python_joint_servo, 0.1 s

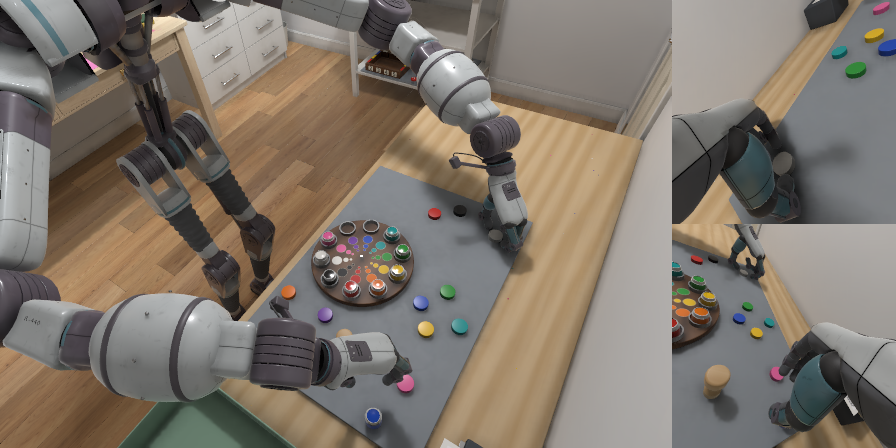R joints 63 47 -54 84 78 -56 -24, 772 -264 103, 0 1 -100, 67 74 0, 46, tips 22 25 153, 30 91 155, 6 91 154. L joints 73 39 -76 68 76 -39 -9, 844 231 13, 0 0 -100, -82 57 0, 28, tips 24 -25 133, 25 -91 135, 9 -54 93. Torso joints 536. Base. Camera 930 -486 846, -42 50 -76, 82 56 -8
right.servo_j([1.099, 0.825, -0.935, 1.466, 1.363, -0.978, -0.426])
right.gripper.move(0.046)
right.move_thumb(0.022, 0.025, 0.153)
right.move_index(0.030, 0.091, 0.155)
right.move_middle(0.006, 0.091, 0.154)
left.servo_j([1.282, 0.689, -1.330, 1.194, 1.332, -0.677, -0.165])
left.gripper.move(0.028)
left.move_thumb(0.024, -0.025, 0.133)
left.move_index(0.025, -0.091, 0.135)
left.move_middle(0.009, -0.054, 0.093)
torso.move(0.536)
base.move(0.000, 0.000, 0.000)

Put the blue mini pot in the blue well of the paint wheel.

right.servo_j([1.087, 0.807, -0.931, 1.390, 1.283, -0.915, -0.326])
right.move_index(0.030, 0.092, 0.155)
left.move_index(0.025, -0.092, 0.135)
